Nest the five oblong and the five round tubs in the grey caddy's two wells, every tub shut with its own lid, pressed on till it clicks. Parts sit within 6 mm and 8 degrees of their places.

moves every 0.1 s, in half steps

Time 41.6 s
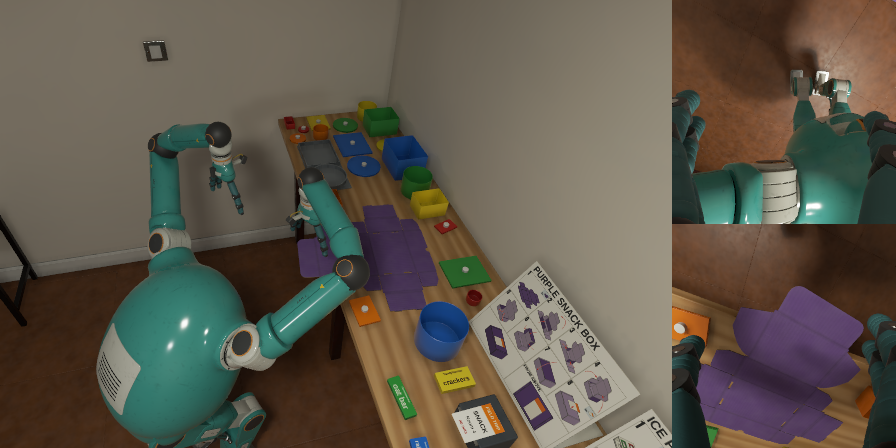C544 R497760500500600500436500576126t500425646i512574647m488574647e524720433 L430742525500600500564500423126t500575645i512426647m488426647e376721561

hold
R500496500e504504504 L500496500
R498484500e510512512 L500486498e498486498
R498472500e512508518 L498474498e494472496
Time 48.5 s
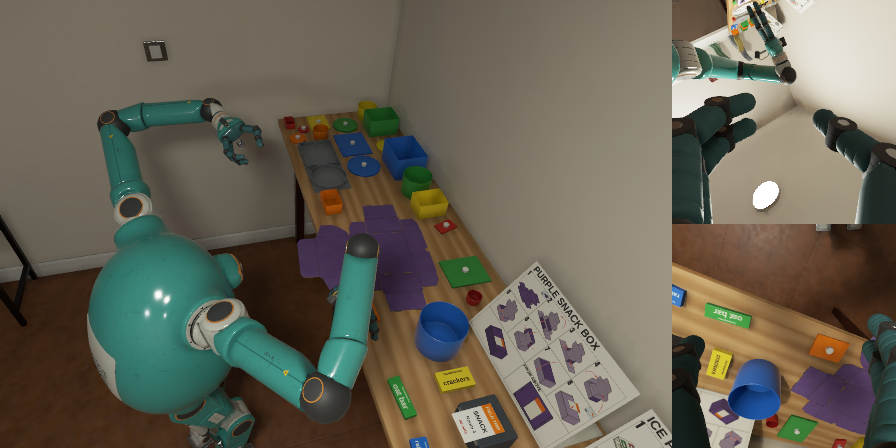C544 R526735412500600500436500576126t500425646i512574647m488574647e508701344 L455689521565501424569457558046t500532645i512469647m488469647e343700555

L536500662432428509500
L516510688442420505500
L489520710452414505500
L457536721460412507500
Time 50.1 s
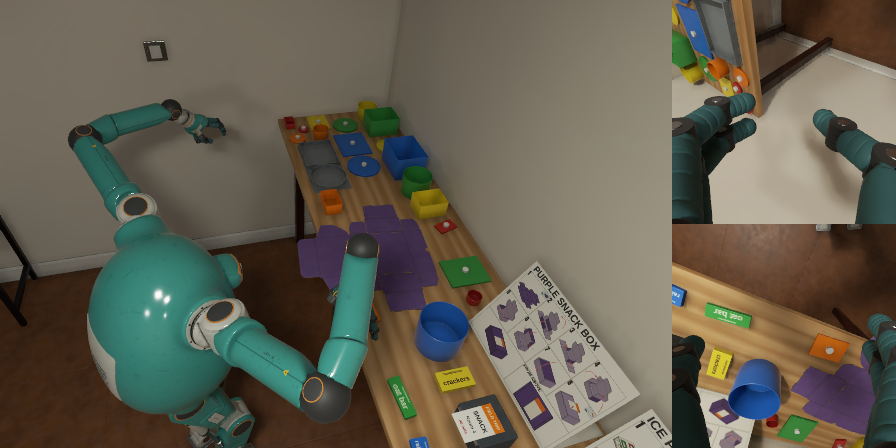C544 R526735412500600500436500576126t500425646i512574647m488574647e508701344 L403752629546575547425562476046t500532645i512469647m488469647e326706546

L528502502460454495500
L528502498464452494500
L528502496466452496500
L528502494466452498500e546502529
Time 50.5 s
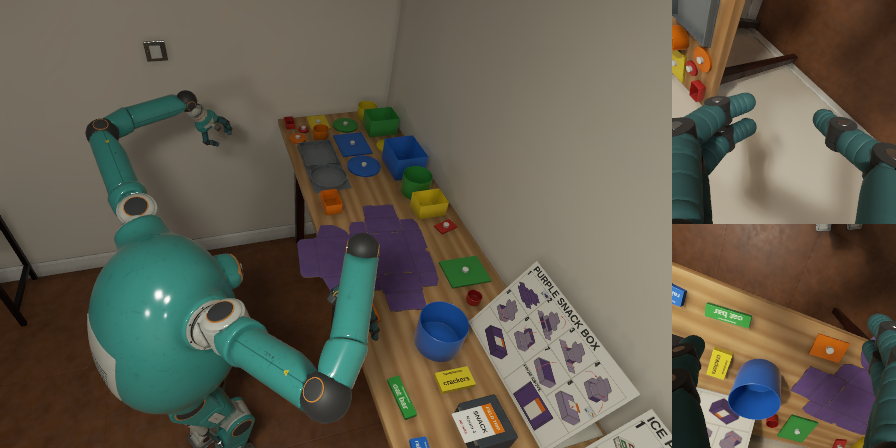C544 R526735412500600500436500576126t500425646i512574647m488574647e508701344 L409753629534586537444551435046t500532645i512469647m488469647e336705553

L526504492468452498500e546508527
L522508488472452500500e542506523
L524506486474454500500e540506521
L522504486476456500500e540508517
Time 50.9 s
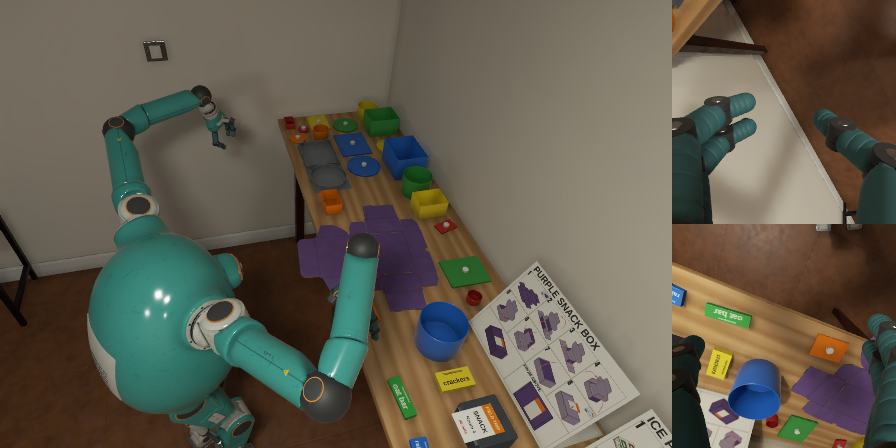C544 R526735412500600500436500576126t500425646i512574647m488574647e508701344 L414754626524593527473533410046t500532645i512469647m488469647e346706559

L522510484476458502500e540514517
L520506482478460502500e536512516
L516504482482462504500e530512512
L514508482484464504500
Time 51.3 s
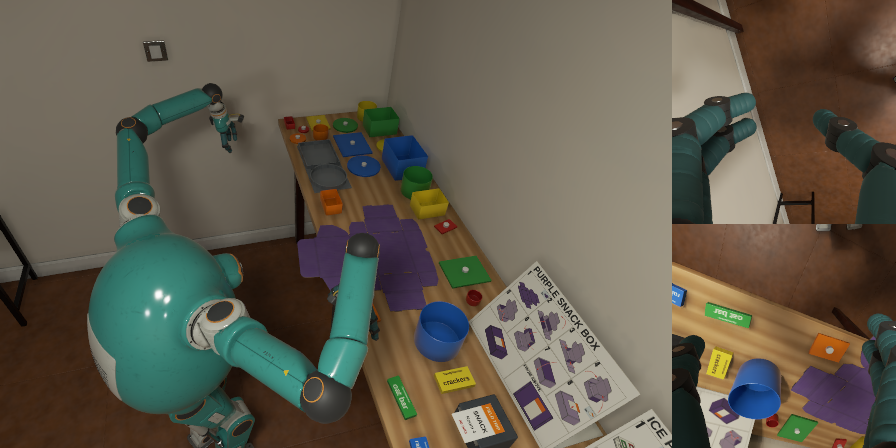C544 R526735412500600500436500576126t500425646i512574647m488574647e508701344 L418756622516597517498518402046t500532645i512469647m488469647e354709562

L512508484484466506500
L508506486484468506500
L504508486486472506500
L498508488490476508500e516512506
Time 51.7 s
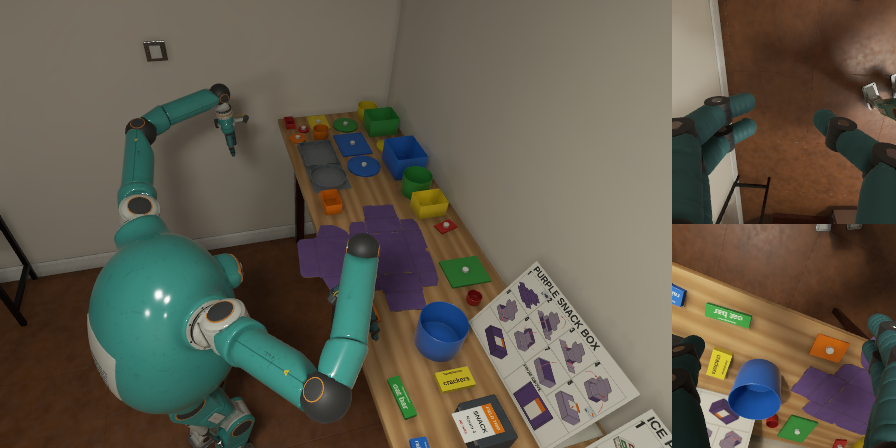C544 R526735412500600500436500576126t500425646i512574647m488574647e508701344 L420758618508599507525505403046t500532645i512469647m488469647e360710564

L494506490492478508500e514512506
L492506492492480506500e510510504
L494504492492484506500
L494506494494488506500
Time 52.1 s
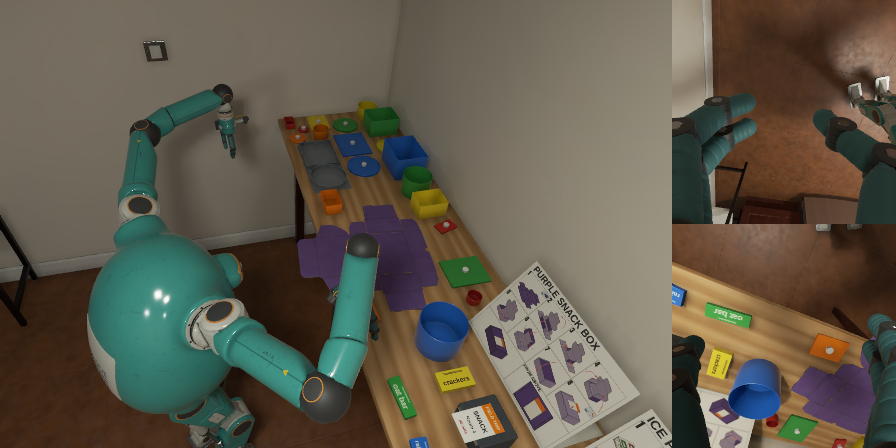C544 R526735412500600500436500576126t500425646i512574647m488574647e508701344 L418759616502600501539501408046t500532645i512469647m488469647e362712565

L496504496498492504500
hold
L498500500500498500500
hold
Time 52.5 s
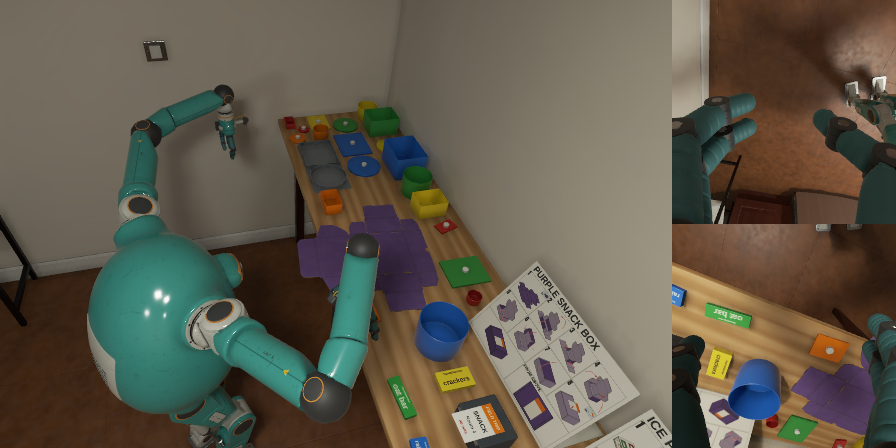C544 R526735412500600500436500576126t500425646i512574647m488574647e508701344 L418760615500600500542500409046t500532645i512469647m488469647e363712565

hold
hold
B501501500
B505504499
B509508497
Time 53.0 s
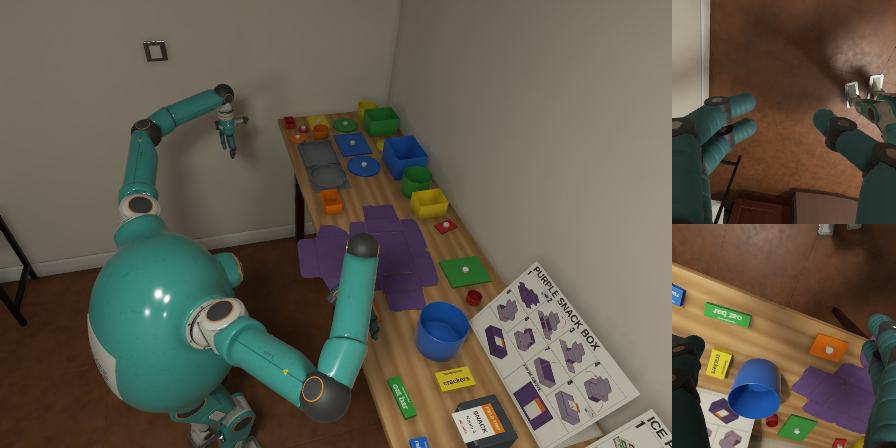C544 R526735413500600500436500577126t500425646i512574647m488574647e508701345 L418759616500600501543500410046t500532645i512469647m488469647e363712566

B514511496
B519515495
B523519494
B526522493
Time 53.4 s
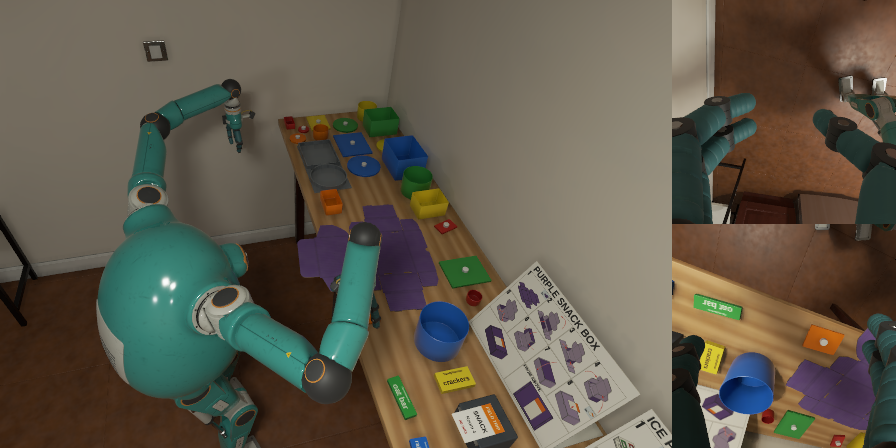C544 R528735422500600500437500578126t500425646i512574647m488574647e508701353 L424759628500600501541500409046t500532645i512469647m488469647e367712577

B530524492
B534527492
B537530491
B540532490
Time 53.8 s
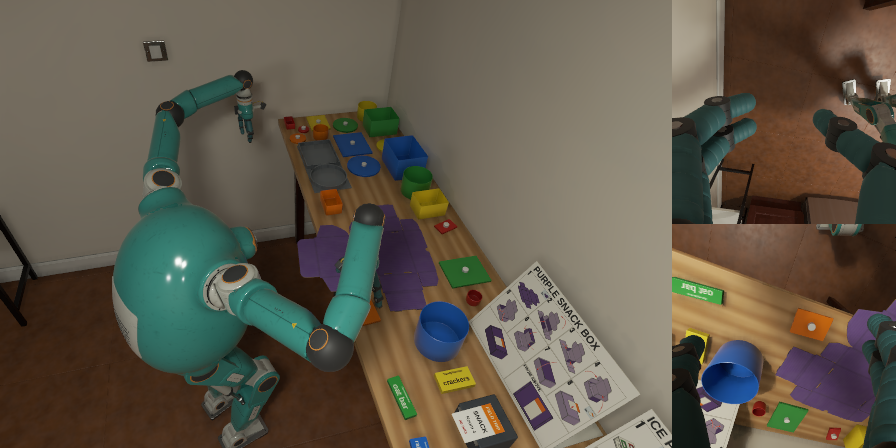C544 R531735439500600500439500579126t500425646i512574647m488574647e510701369 L433759647500600500539500408046t500532645i512469647m488469647e374712596

B542533489
B543535488
B545536488
B546537488
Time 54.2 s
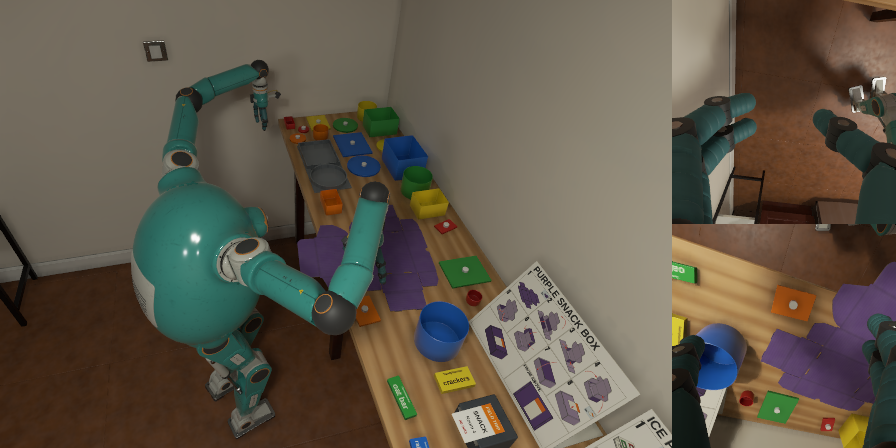C544 R536735459500600500442500582126t500425646i512574647m488574647e512701390 L445759670500600500535500406046t500532645i512469647m488469647e385712621

B547537488
B547538488
B546537488
B545536488
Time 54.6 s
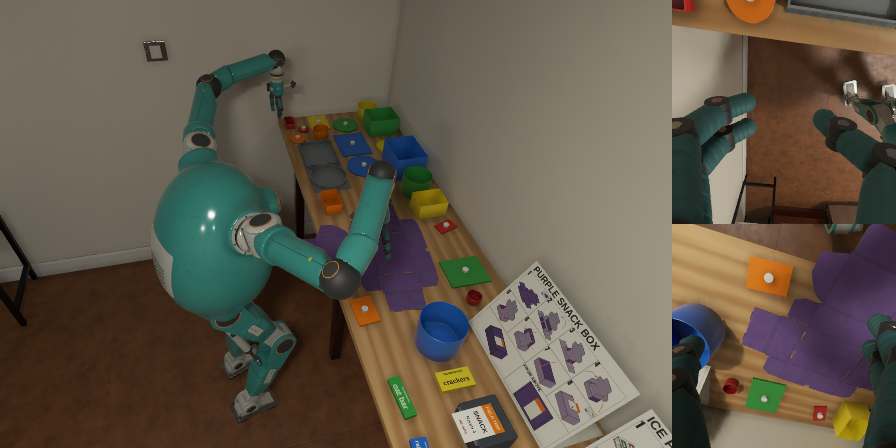C544 R541735478500600500445500583126t500425646i512574647m488574647e515701412 L457760692500600500532500405046t500532645i512469647m488469647e397712648

B544535488
B542534489
B540532490
B537530491
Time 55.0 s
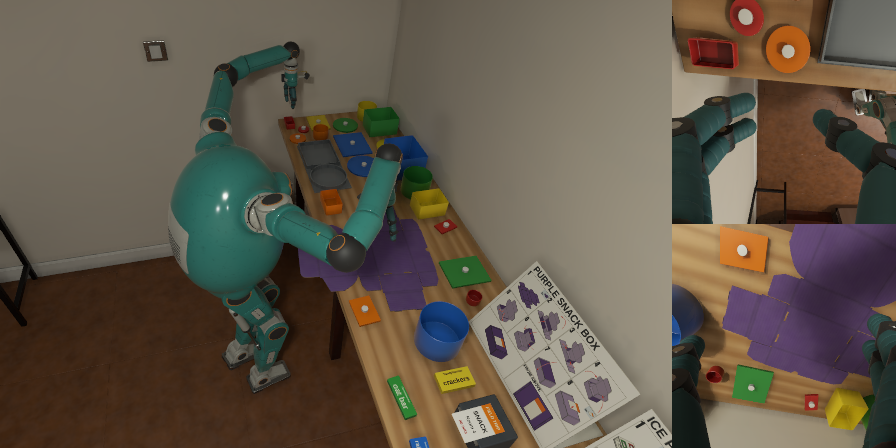C544 R548735497500600500448500585126t500425646i512574647m488574647e519701432 L471760714500600500529500404046t500532645i512469647m488469647e409712672

B534528491
B531525492
B527522493
B523519494
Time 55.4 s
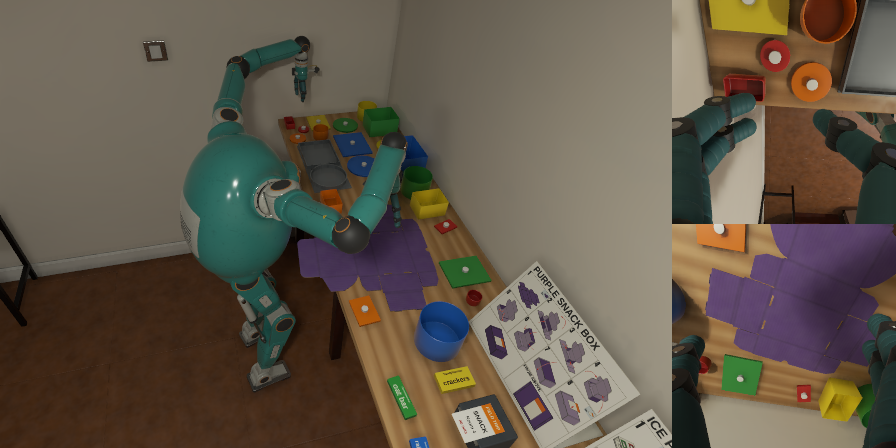C544 R553735512500600500450500587126t500425646i512574647m488574647e523701447 L482760731500600500526500404046t500532645i512469647m488469647e418712689

B519515495
B514512496
B510508497
B506504498
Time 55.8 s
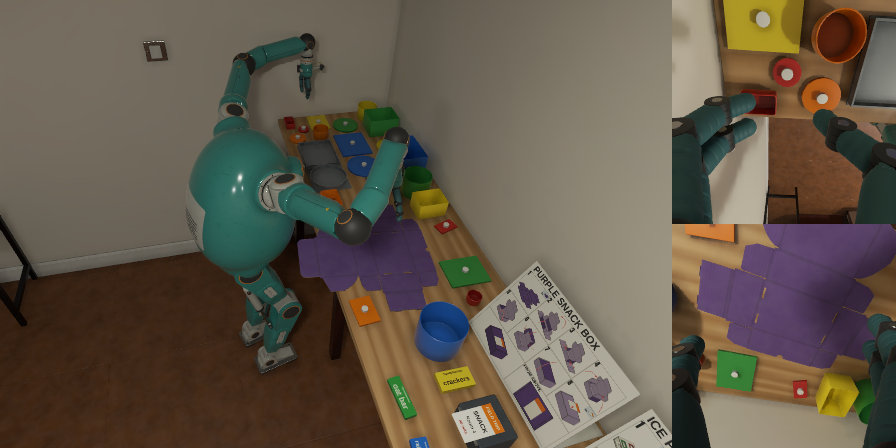C544 R555735518500600500451500587126t500425646i512574647m488574647e524701454 L486760737500600500525500403046t500532645i512469647m488469647e423712698

hold
hold
hold
hold
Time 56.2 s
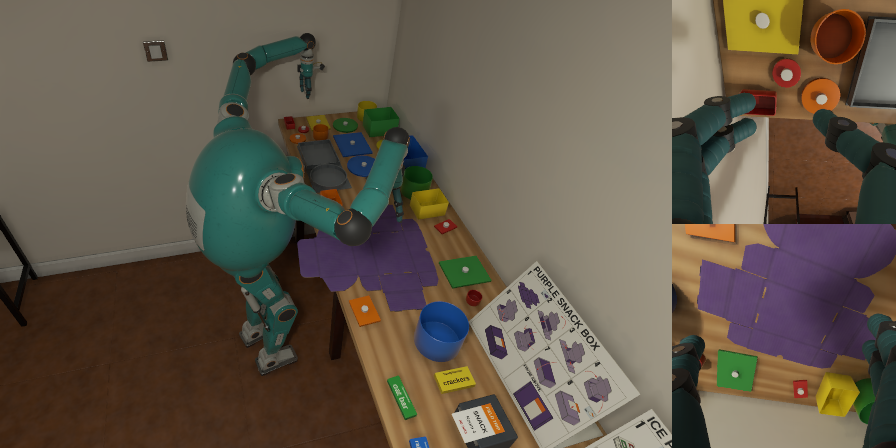C544 R555735517500600500451500587126t500425646i512574647m488574647e525701454 L487759737500600500525500403046t500532645i512469647m488469647e423712698

hold
hold
hold
hold
L500522498
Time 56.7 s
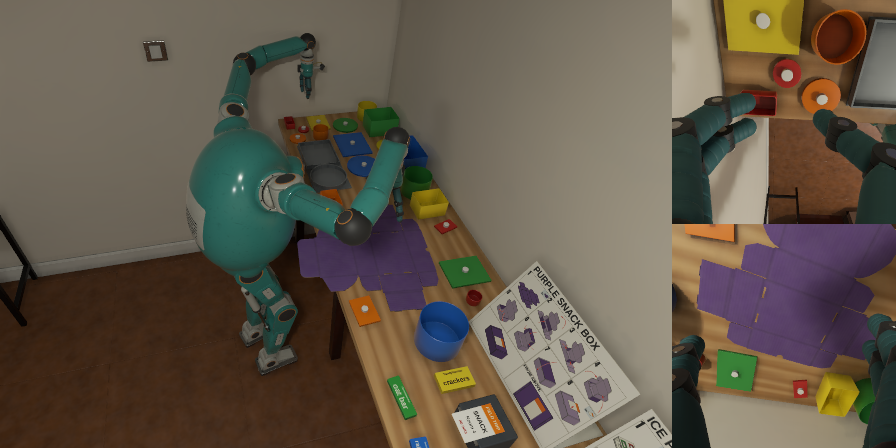C544 R555735518500600500451500587126t500425646i512574647m488574647e525701454 L487760737500600500525500403046t500532645i512469647m488469647e423712698

L500546498
L498570496
L498582496500500498500
L498586494
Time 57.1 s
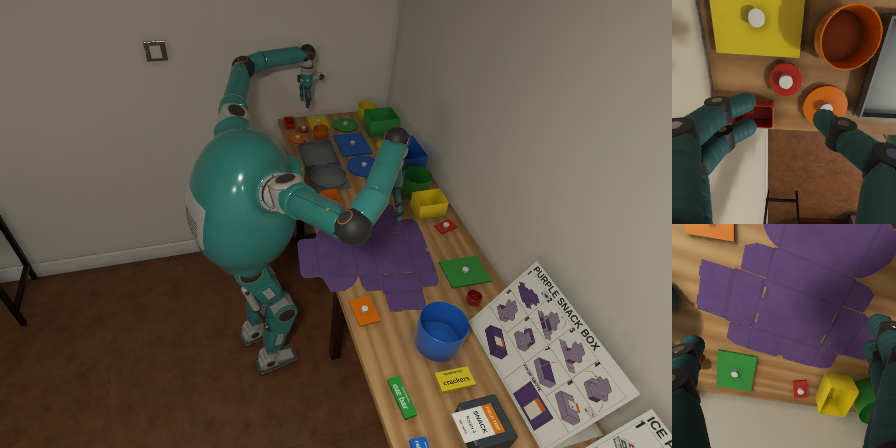C544 R555735518500600500451500587126t500425646i512574647m488574647e525701454 L487774737500600500525500403046t500532645i512469647m488469647e421717699

L498578494
L498562496
L498542498
L500522498
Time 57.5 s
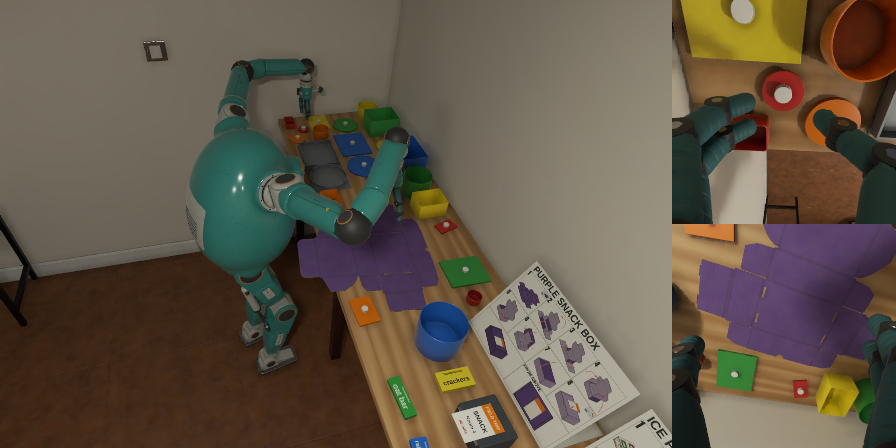C544 R555735518500600500451500587126t500425646i512574647m488574647e524701454 L486788736501600500526500403046t500532645i512469647m488469647e420722700

hold
hold
hold
L496518500t500495500i500505500m500505500
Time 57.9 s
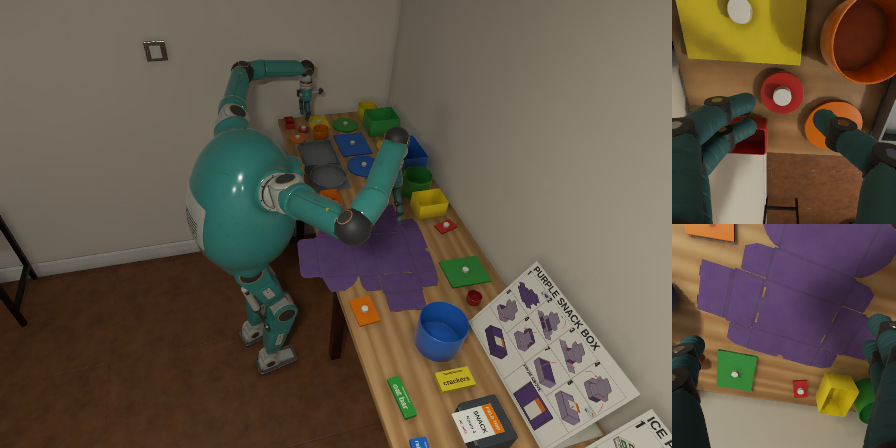C544 R555735518500600500451500587126t500425646i512574647m488574647e524701454 L487789736501600500526500403046t500532645i512470647m488470647e420722700

L494540498
L492554496t500499500i500501500m500501500
L492558496498500498500t500494499i500505499m500505499e496512500
L496548498t500499500i500501500m500501500
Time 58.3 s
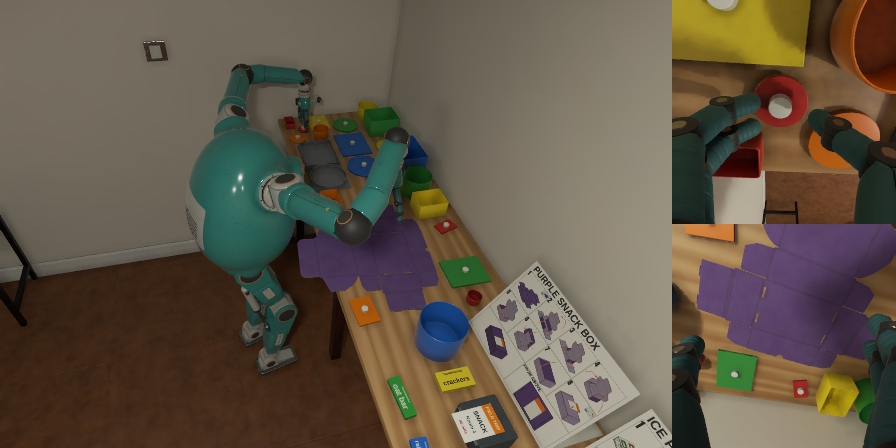C544 R555735518500600500451500587126t500425646i512574647m488574647e524701454 L485801735501600499526499403035t500527645i512474646m488474646e420725700

L498534500t500495499i500505499m500505499
L500522500t500501500i500499500m500499500
L500512500
L500506500t500502501
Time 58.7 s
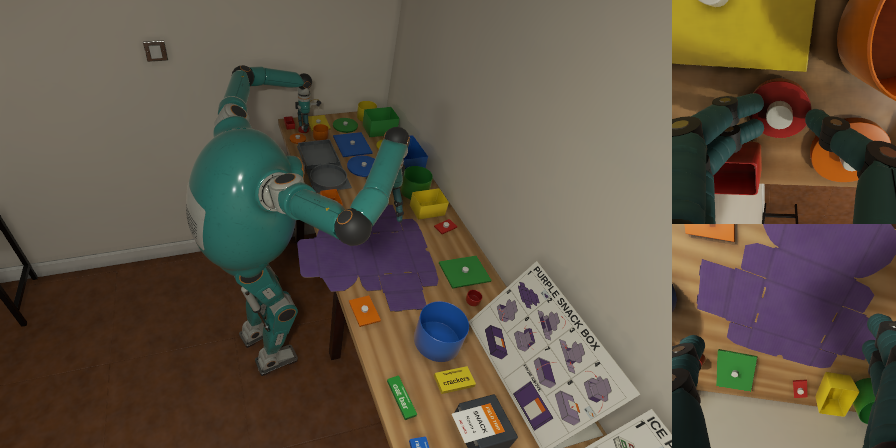C544 R555735518500600500451500587126t500425646i512574647m488574647e524701454 L485804735502600500526499403034t500527645i512476646m488476646e420727700

hold
Li500497501m500497501
hold
Lt500496500i500502501m500502501
L500504500t500495500i500503501m500503501
L500502500t500495500i500504501m500503501
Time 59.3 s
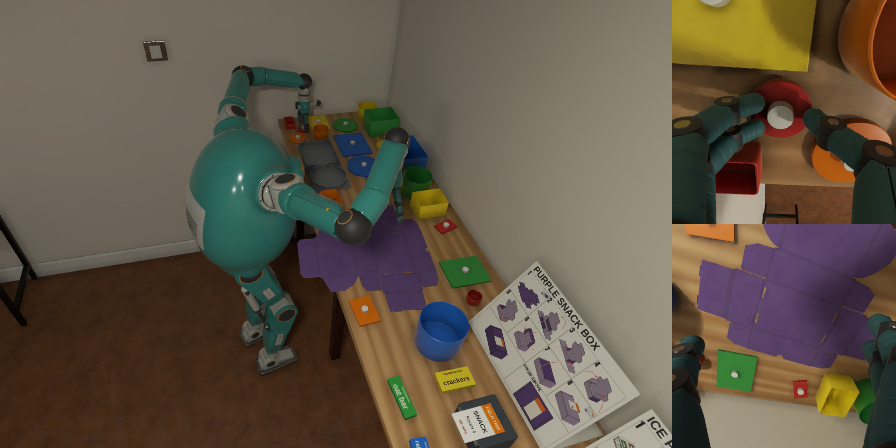C544 R555735518500600500451500587126t500425646i512574647m488574647e525701454 L485804735502600500526500403030t500524646i512477646m488477646e420727700

Lt500495500i500504500m500504500
L500504498t500495500i500505500m500505500
Lt500499500i500505500m500505500
L500506498i500505500m500505500
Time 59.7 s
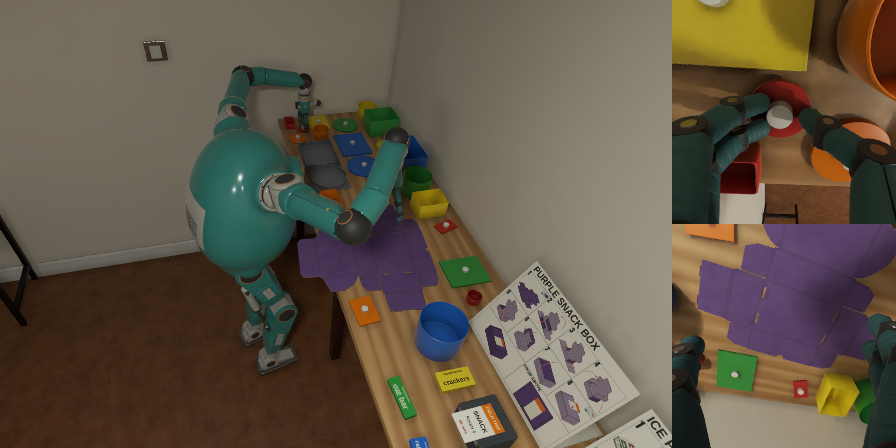C544 R555735518500600500451500587126t500425646i512574647m488574647e525701454 L485804735502600500526499403023t500521646i512481647m488482647e420727700

Li500505500m500505500
Li500505500m500505500
Li500505500m500499500
Lt500499500i500501500m500501500
Lt500493498i500504499m500504499
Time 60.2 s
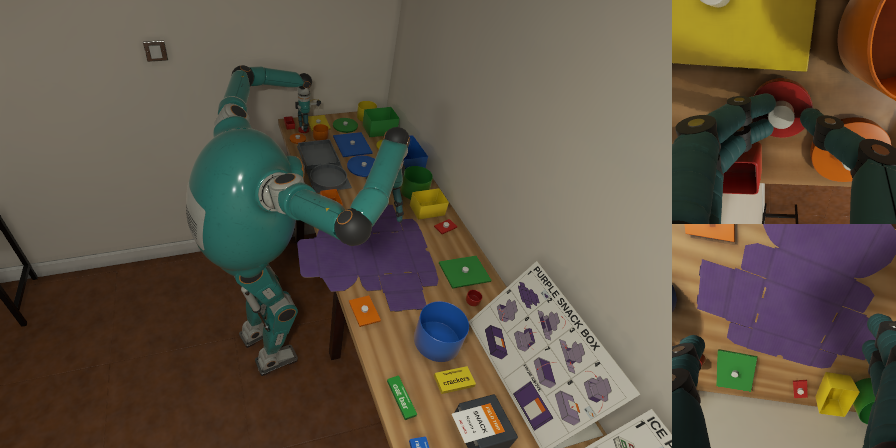C544 R555735518500600500451500587126t500425646i512574647m488574647e524701454 L485804735502600500526499403021t500522646i512485647m488484647e420727700

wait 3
Lt500495499i500503499m500504499
Lt500495499i500504499m500505499
Lt500494498i500505498
Lt500493498i500506498m500506498
Lt500492497i500506498m500507498
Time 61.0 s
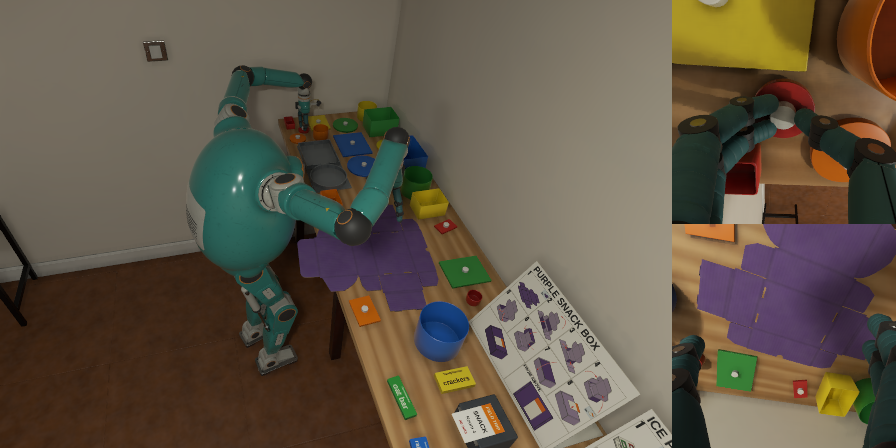C544 R555735518500600500451500587126t500425646i512574647m488574647e524701454 L485804735502600500526499403012t500517645i512488646m488487646e420727700

Lt500491497i500507498
L500502500m500508498
L500494500t500490496i500508497m500508497
L500472498t500489496m500509497
L502450498500504500500t500488495i500509496m500510496
L506450492500516500500
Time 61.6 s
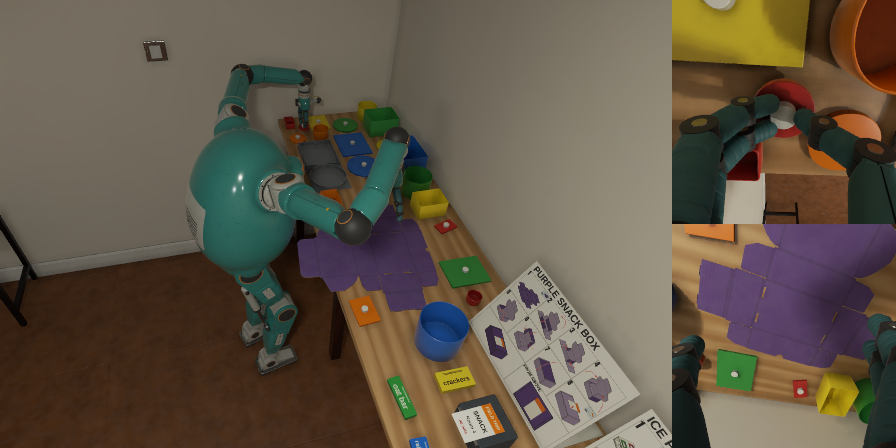C544 R555735518500600500451500587126t500425646i512574647m488574647e524701454 L485798735502600500524499403012t500516645i512488646m488487646e419725700

L510464488500528500500t500486495i500510496m500511496
L512472486500534500500
L512476484500536502500t500485494i500511496m500513495
L512478484500536502500t500484493i500512495m500514494
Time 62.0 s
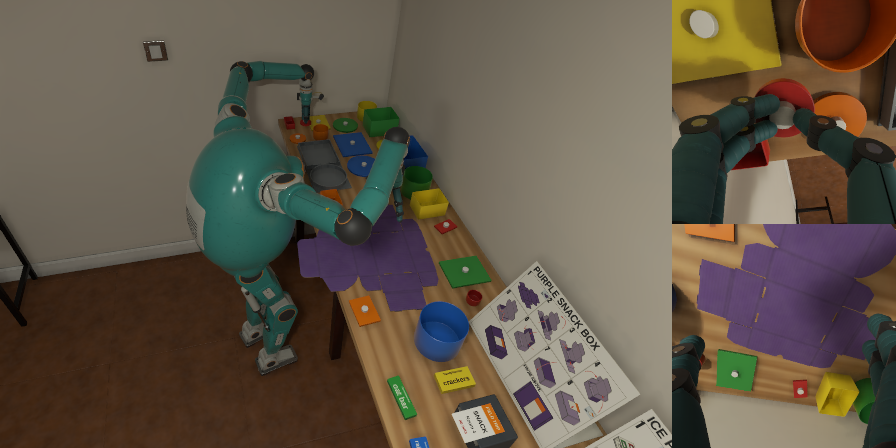C544 R555735518500600500451500587126t500425646i512574647m488574647e524701454 L487791732501600500501500400011t500516645i512488646m488487646e419722700

L514480482500538500500
L514488484500538500500t500482492i500514495m500515494
L512496484500536500500
L514500482498536500500t500481491i500515494m500516493
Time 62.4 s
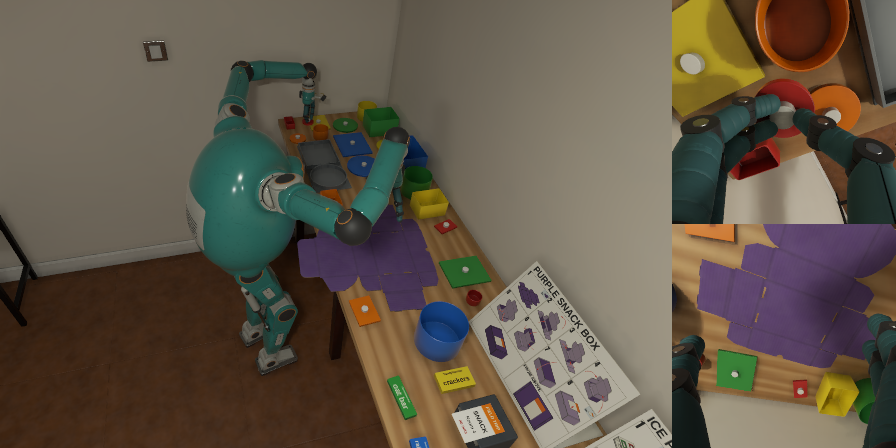C544 R555735518500600500451500587126t500425646i512574647m488574647e524701454 L490788728501600500472500404011t500516645i512489646m488488646e420722700

L512500484498538500500
L512500484500538500500t500479490i500516493m500517493e508496500
L512500484500536500500e508494500
L514500484500536500500t500478489i500517492m500518492
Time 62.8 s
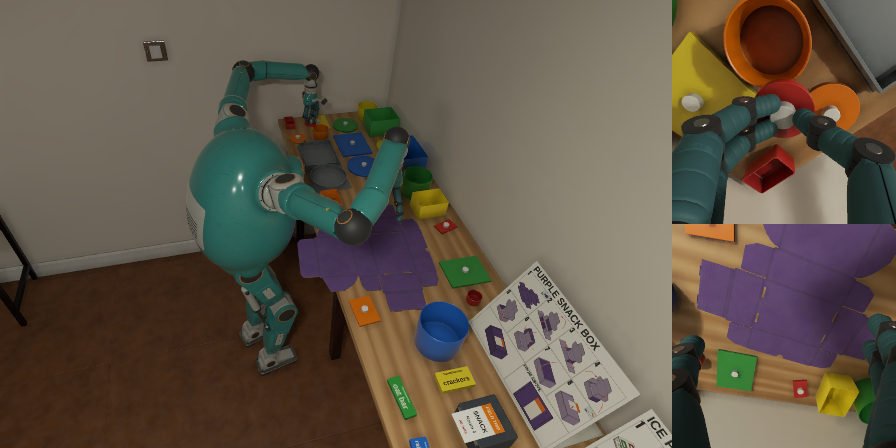C544 R555735518500600500451500587126t500425646i512574647m488574647e524701454 L493788725501600499449500414010t500516645i512489646m488488646e422721700

L514502484500536500500t500477488m500519491
L512500484500536500500
L512500482500538500500
L514500482500538500500
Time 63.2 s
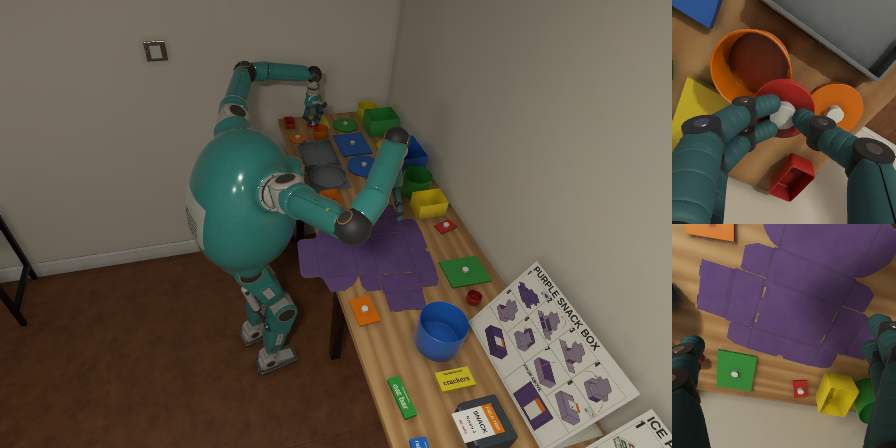C544 R555735518500600500451500587126t500425646i512574647m488574647e525701454 L496788720501600500425501434010t500515644i512489646m488488646e423722700

L514500484500536500500
L514500484500536500500
L512500484500538500500
L512500484500538500500
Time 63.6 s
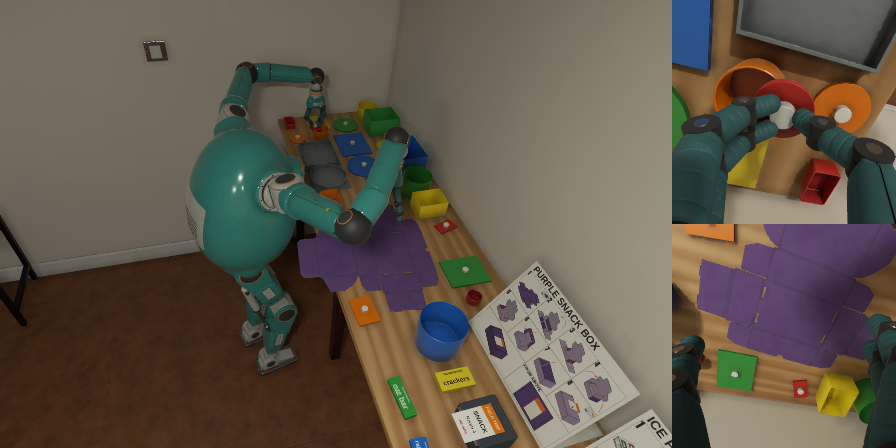C544 R555735518500600500451500587126t500425646i512574647m488574647e525701454 L499788717501600500409501458010t500515644i512489646m488488646e425723700

L512500484500536500500
L514500482500536500500
L514500482500536500500
L512500484500536502500
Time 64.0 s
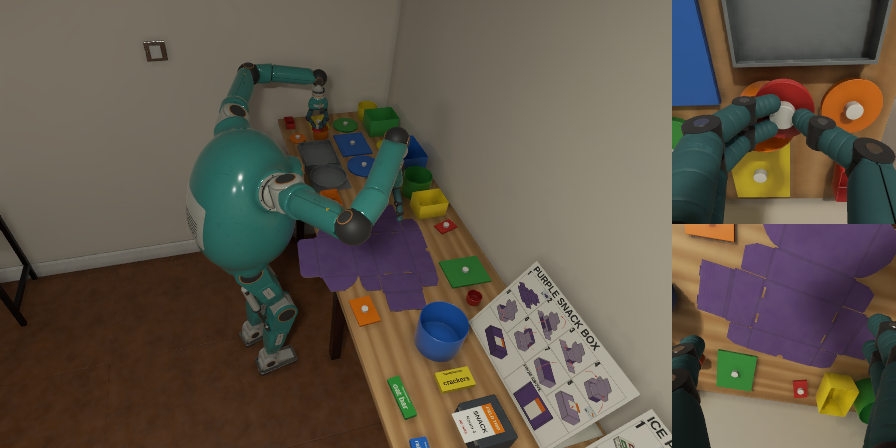C544 R555735518500600500451500587126t500425646i512574647m488574647e525701454 L501788713502600500401502485010t500515644i512489646m488488646e427723700

L512500484500538502500e512496498
L514500484500536500500
L512498484500534500500
L508500488500526500500
